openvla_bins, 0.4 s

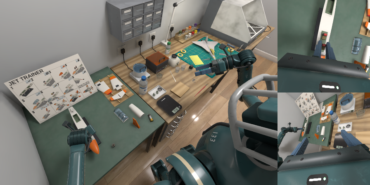R 318 -116 705, -85 20 49, 40 -36 84, 110. L -279 220 687, -25 23 94, 76 -56 34, 15. Base. Camera 1582, 2 -62 -78

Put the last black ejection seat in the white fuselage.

128 128 128 128 128 128 255 128 131 132 128 128 128 0 128 128 128
